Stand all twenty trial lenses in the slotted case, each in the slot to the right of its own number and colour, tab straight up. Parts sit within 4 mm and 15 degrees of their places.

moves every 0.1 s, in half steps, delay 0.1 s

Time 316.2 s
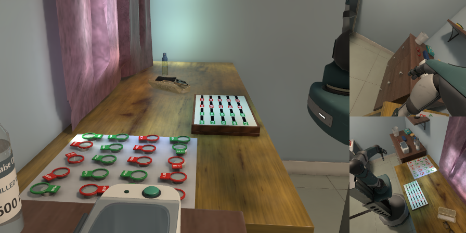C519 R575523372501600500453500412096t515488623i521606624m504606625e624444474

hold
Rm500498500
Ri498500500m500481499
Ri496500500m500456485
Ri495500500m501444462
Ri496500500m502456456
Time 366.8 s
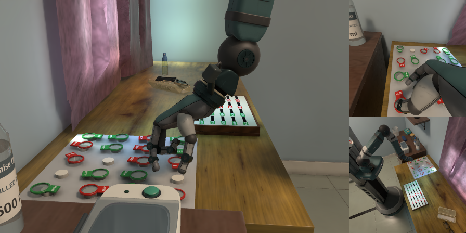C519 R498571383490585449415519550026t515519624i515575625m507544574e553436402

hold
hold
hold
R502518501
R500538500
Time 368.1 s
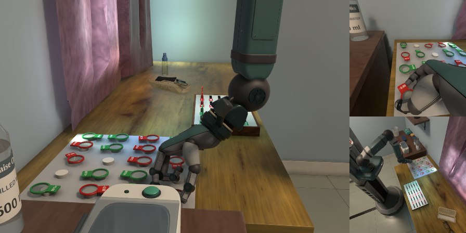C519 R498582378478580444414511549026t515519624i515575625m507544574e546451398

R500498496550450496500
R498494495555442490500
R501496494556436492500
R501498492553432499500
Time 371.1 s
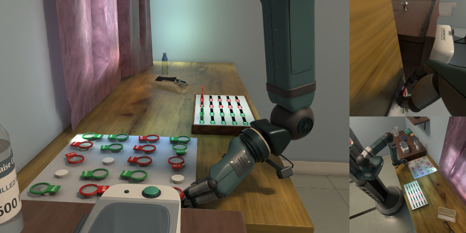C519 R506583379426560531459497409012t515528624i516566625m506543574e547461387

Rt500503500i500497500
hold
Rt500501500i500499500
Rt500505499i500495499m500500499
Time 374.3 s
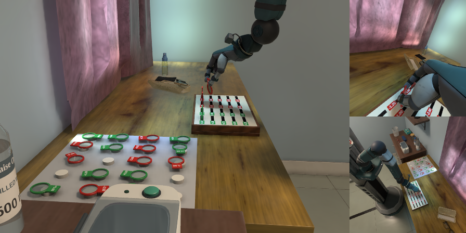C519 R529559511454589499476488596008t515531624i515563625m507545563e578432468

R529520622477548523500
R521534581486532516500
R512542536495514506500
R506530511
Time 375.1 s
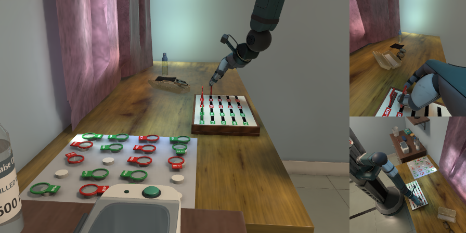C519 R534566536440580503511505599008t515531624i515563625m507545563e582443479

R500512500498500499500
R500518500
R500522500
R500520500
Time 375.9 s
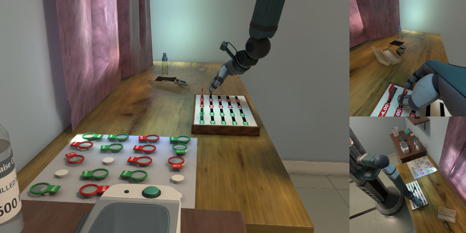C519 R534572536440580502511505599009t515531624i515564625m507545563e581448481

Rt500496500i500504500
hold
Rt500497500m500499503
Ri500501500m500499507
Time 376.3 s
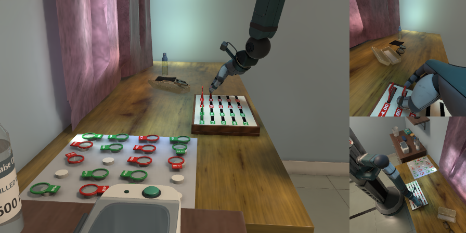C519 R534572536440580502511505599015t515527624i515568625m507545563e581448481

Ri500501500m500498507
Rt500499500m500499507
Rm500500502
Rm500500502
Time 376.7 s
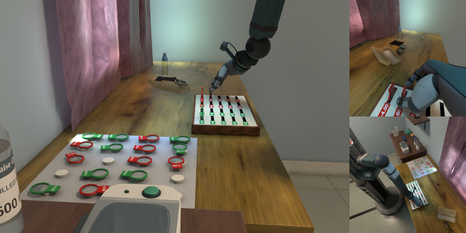C519 R534572536440580502511505599016t515526624i515569625m507543571e581448481

Rt500499501m499500502
R501500498
R501498494
R500496491m500501501
R500490496m500501501
R499482502
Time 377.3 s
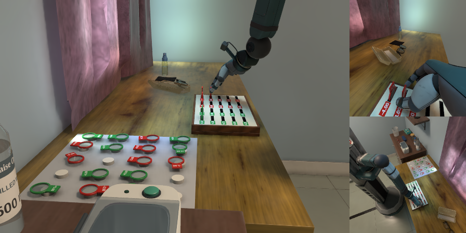C519 R534572535440580502511505599017t515524625i515569625m506543573e581447481

R500470504
R499462497t501494500i500506500
R485464469500494500500
R470474439498488499500t500495500
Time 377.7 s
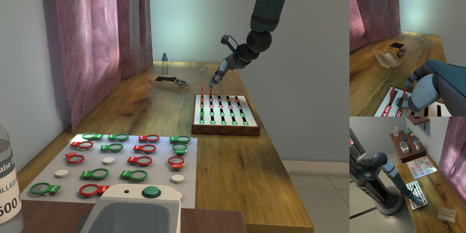C519 R534566535440580502511505599018t515524625i515570625m506543574e582442479

R458488411496484498500
R451496395496480498500
R447498389496478498500
R446500386494478499500
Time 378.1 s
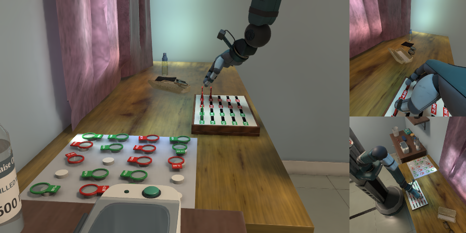C519 R526563517441581494499507600026t515519625i515575625m506543574e577436471

R446500386494478499500
R446500386496476498500
R446500386496474498500
R446500386496476498500
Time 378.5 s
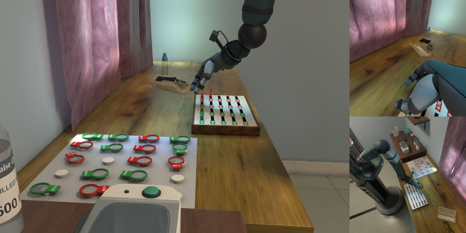C519 R515562492444581482482510598026t515519625i515575625m506543574e569434460

R447500384495476498500
R447500384495474496500
R444498385497474497500
R446498386496474498500
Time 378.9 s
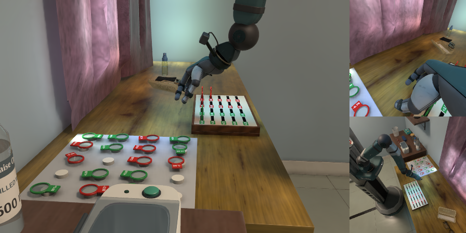C519 R504563468451582469465514593026t515519625i515575625m506543574e562432448

R447500384496476498500
R447500384497476497500
R446500386497476497500
R448504387497476497500
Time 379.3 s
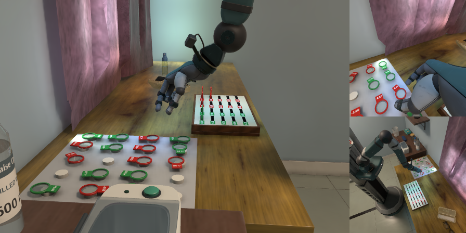C519 R492563443460582459448516584026t515519625i515575625m506543574e556433434

R451522393497478497500
R458540407498482499500
R475548443498490499500
R494546480
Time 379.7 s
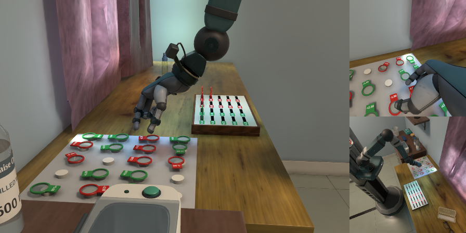C519 R482567420469582452436519574026t515519625i515575625m506543574e551438423

R501528498
hold
R500500500
hold
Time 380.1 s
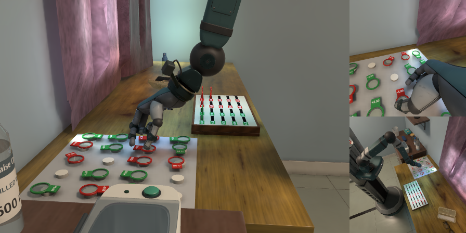C519 R481574418470582451435520573026t515519625i515575625m506543574e548444422

R500502500
R500518500
R500536500
R502536501
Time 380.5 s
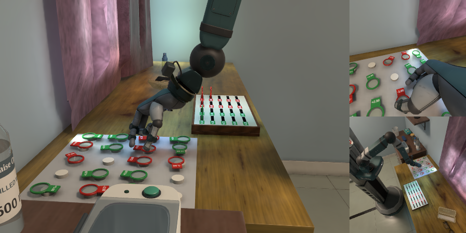C519 R481575418470582451435520573026t515519625i515575625m506543574e547445422

R500526500
R498514490498500504500
R496506480497500507500
R499504478500496520500
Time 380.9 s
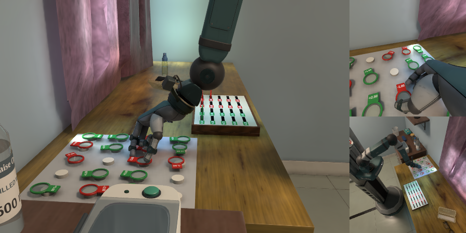C519 R481581417469581451434519573026t515519625i515575625m506543574e545451421

R504506480510486526500
R502504486534464507500
R498498490554442482500
R495494491562430473500
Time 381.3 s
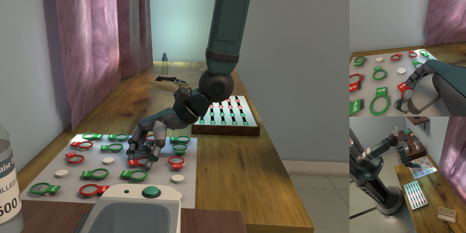C519 R481583413467583456424504564026t515519625i515575625m506543574e544454419

R497496492562424475500
R497498492559420485500
R501498494560418494500
R504498491557418504500
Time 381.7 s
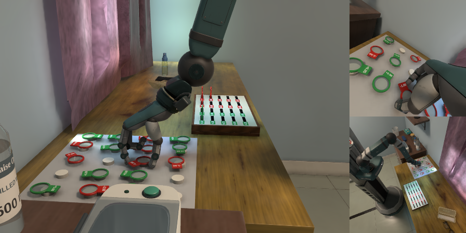C519 R481583413499600491401500514026t515519625i515575625m506543574e545449417

R510500491558422513500
R513502490558424522500
R515504491559430531500
R515508496552444536500
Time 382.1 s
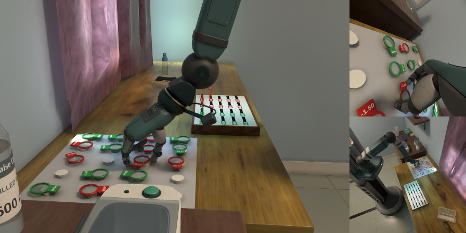C519 R482582412483593532411499455026t515519625i515575625m506543574e545449413

R519508497543458537500
R522504499524478524500
R526502501t500504500i500496500
R524502504501500503500
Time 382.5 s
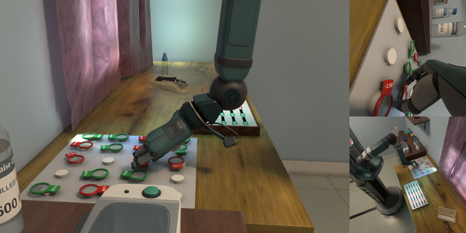C519 R485583412451573548430499429026t515519625i515575625m506543574e543455411

R522502505502500501500i500496500
R509500500500500500500t500504499
R496500494498500499500t500508498i500495499m500500498
Rt500502500i500499500m500500501
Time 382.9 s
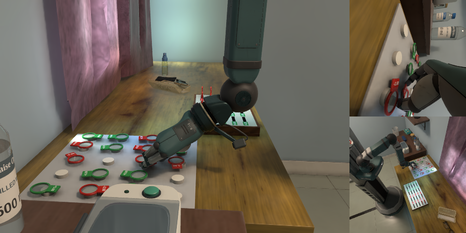C519 R489583412450572548430499429020t515523625i515572625m506543574e543455411

Rt500504499i500495499m500500499
Rt500496501i500501501m500500502
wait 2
R498500499
R496502498499502502500t500505500i500494500
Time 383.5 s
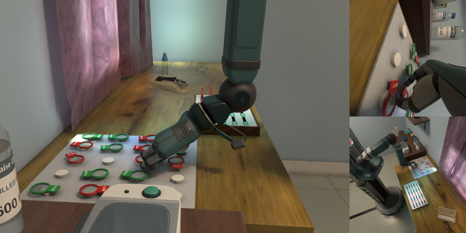C519 R488583412450572548430499429018t515524624i516571626m506543574e543455410

hold
R498500499499500502500t500505500i500494500
Rt501505500i500494500
R500500500t500504500i500494500
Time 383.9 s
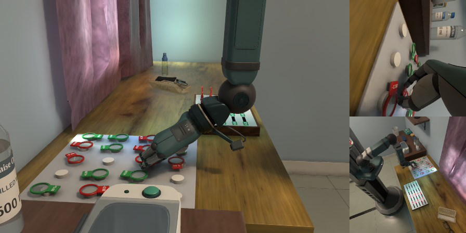C519 R488583412449572547430497429011t515528624i516565626m506543575e543456410

Rt500502500
Rt500503499i500495498m500500499
Rt501508498i501492497m500500497
R500498500t501506498i501494498
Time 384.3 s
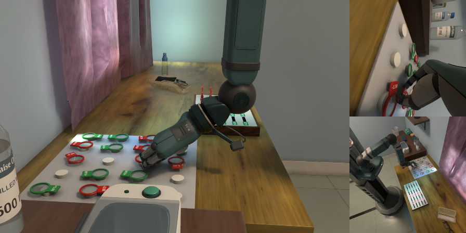C519 R488583412449572547430497429009t515529625i515562626m506543575e543456410

R500488500i501497499m500500497
R501470503498502499500t501505499m500500497
R505430513494508499500m500500497
R510398531487516499500i500495499m500500497
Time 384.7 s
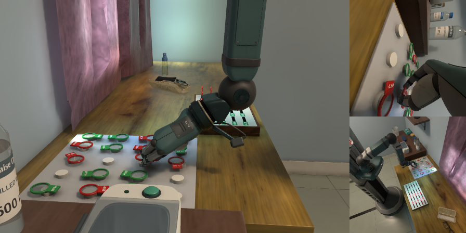C519 R488580412450572547429497429009t515529624i516563626m506543571e544453410

R522406563472532499500t500505499m500500497
R534434592459550499500t500506498i500494498m500500497
R538460607453558501500t500507498i501493498m500500497
R541476610455560504500t500508498i501492498m500500497
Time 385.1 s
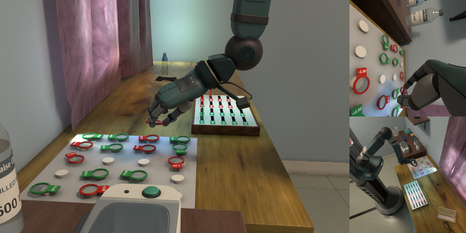C519 R493562424461582542415485450009t515529624i515562626m506544567e553434418

R541488610453560507500t501509498i502491498
R541494610455560508500t501510497i501490497m500501498
R541496610456560511500m500501498
R545500610457562514500i501490497
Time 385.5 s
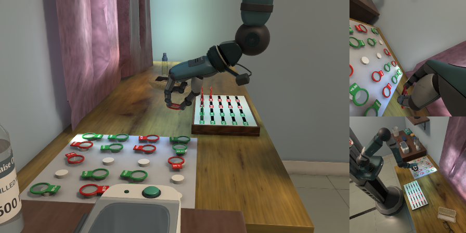C519 R502558446472593525404471501009t515530624i516562626m506544564e558430433

R545500610458560516500
R545500610459562519500
R547502611460562521500
R548502609462560522500
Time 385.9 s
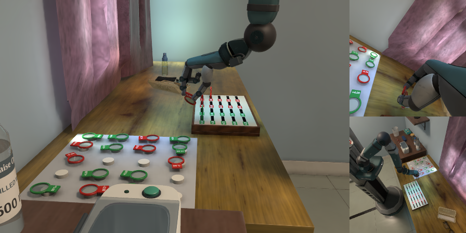C519 R511558468468594507421469553009t515530624i515562625m506545563e563430447

R550502610463560525500
R550504610462560527500
R550506608463560529500
R552508609466560531500
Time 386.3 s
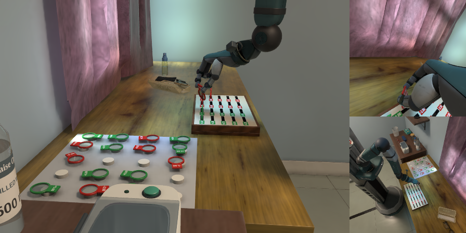C519 R521558490451587498460480589009t515530624i515562625m506545563e570432460

R553514611467558534500
R550522603470554533500
R535536568479536521500
R517544530492516508500
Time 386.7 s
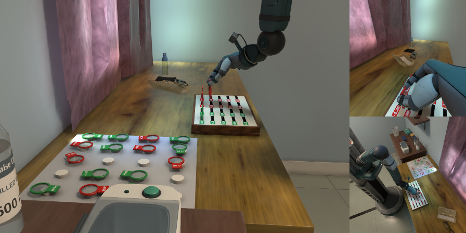C519 R531561513431572503504500600009t515530624i515562625m506545563e577438472

R507530510499504502500t501509498i501492497
Rt501505499i501495499
Rt501504499i501496499m500500501
Rm500500502
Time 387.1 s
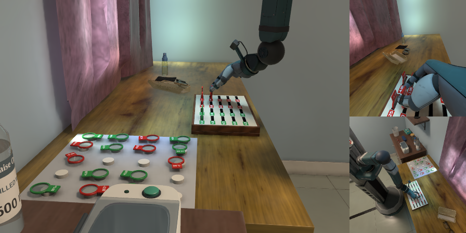C519 R533567517428569505511504599009t515529624i515562625m506545563e577444476

Rm500500503
R499504502498500499500
R500510504496500498500
R501518503
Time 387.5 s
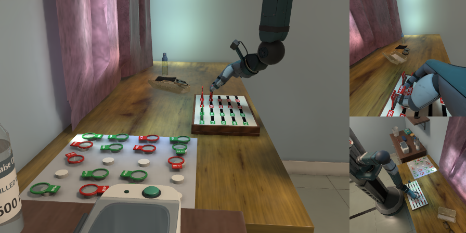C519 R533567517428569505511505599010t515529624i516562626m506545565e577444476

R500524500
R500522500500500500500
R500514500t500503499i500497499
R500508500t500501500i500499500
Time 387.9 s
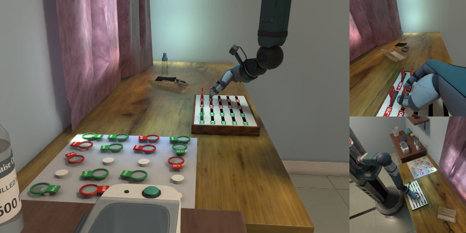C519 R533571517429570504512506599010t515529624i516562626m506545566e576448478

Rt500499500i500501500
Rt500497500i500503500
Rt500495500i500505500
hold
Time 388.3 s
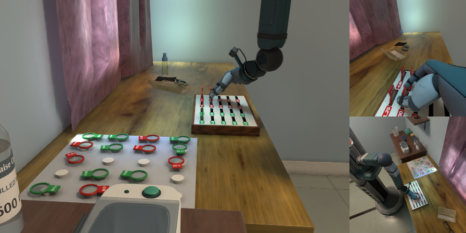C519 R533573517429570504512506599012t515528624i516564626m506545566e576449478

Rt500498500i500505500m500500502
Rm500501503
Ri499501499m500499506
Rm500499505
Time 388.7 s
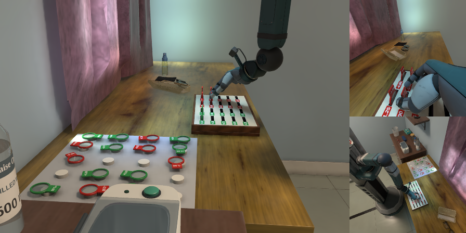C519 R533573517429570504512506599018t515524624i516569626m506545567e576449478

hold
Rm500500502
Rm500500502
hold
R501498492500498500500
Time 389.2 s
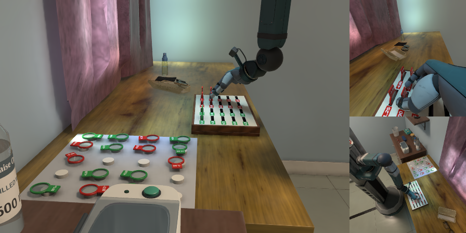C519 R533572517429570504512506599018t515524624i515569625m506544573e576449478

R500496485
R499490493
R499482502
R500470504
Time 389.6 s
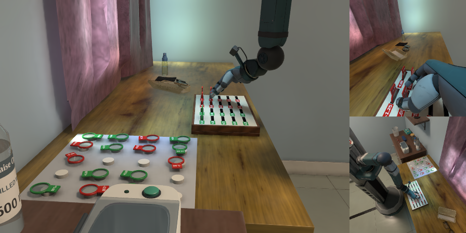C519 R533571516429570504511505599018t515524624i515569625m507543574e575448477

R496462498501498498500t500493500i500507500
R478464471506484492500
R456474441514470484500
R436486419519458478500
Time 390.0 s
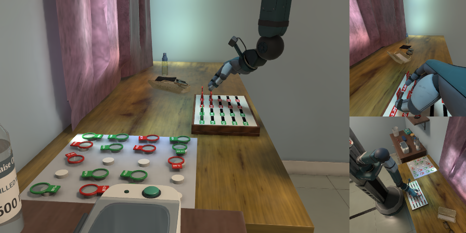C519 R530564512432573501503502600026t515519624i515575625m506544574e576441474

R425492403522448475500
R420496394526444476500
R419498392527444479500
R417498391529444480500
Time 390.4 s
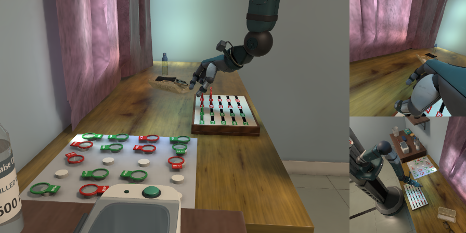C519 R514563491448585492464487592028t515517624i515576625m506544574e568437462

R417498391529442480500
R418498389530444483500
R419498387531444485500
R421498388533444486500
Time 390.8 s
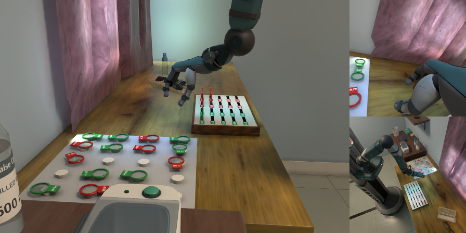C519 R498563468465593494427477565028t515517624i515576625m506544574e560436448

R420500385533444486500
R422500386534446489500
R422500386533446491500
R422500384534446493500
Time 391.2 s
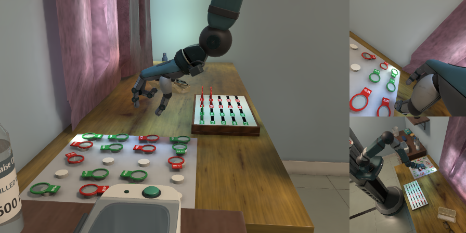C519 R481563445475597506406474522028t515517624i515576625m506544574e554437434

R424500385533448495500
R424500385534450498500
R425500388534450498500
R428502387534450498500
